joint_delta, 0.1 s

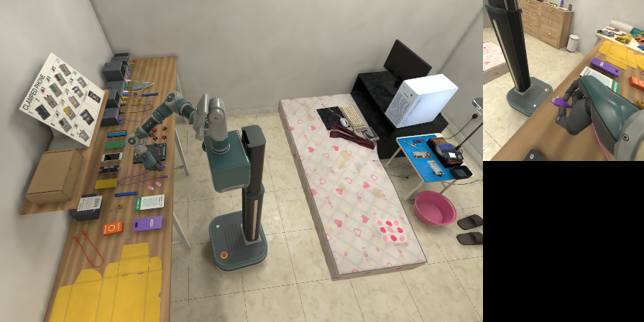R joints 77 66 -104 85 -48 82 95, 376 -293 50, -42 1 -91, -13 99 7, 4, tips 18 34 106, 18 61 108, 6 45 62, -10 44 55, -22 42 50. Torso joints 702. Base. Camera 137 699 1305, -15 -58 -80, -97 25 -1

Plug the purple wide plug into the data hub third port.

R554458474507470603444496t501512494i502489495m500500500r500500500l500500500 B500500500
